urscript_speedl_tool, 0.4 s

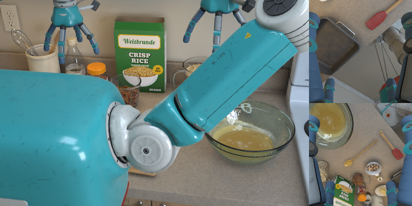R 141 375 880, 0 100 0, -99 0 17, 126, tips 0 -73 123, 72 0 123, 0 72 123, -72 0 123. L -240 457 1026, 0 100 0, 99 0 -17, 126, tips 0 73 123, 73 0 123, 0 -73 123, -73 0 123. Camera 811, -1 53 85, 100 2 0

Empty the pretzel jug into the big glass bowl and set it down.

speedl(in_tool([0.000, 0.000, 0.024, 0.00, 0.00, 0.00]), a=5) # right
rq_move(0) # right
set_thumb([0.000, 0.000, 0.000]) # right
set_index([0.000, 0.000, 0.000]) # right
set_middle([0.000, 0.000, 0.000]) # right
set_ring([0.000, 0.000, 0.000]) # right
speedl(in_tool([0.000, 0.001, 0.024, 0.00, 0.00, 0.00]), a=5) # left
rq_move(0) # left
set_thumb([0.000, 0.000, 0.000]) # left
set_index([0.000, 0.000, 0.000]) # left
set_middle([0.000, 0.000, 0.000]) # left
set_ring([0.000, 0.000, 0.000]) # left
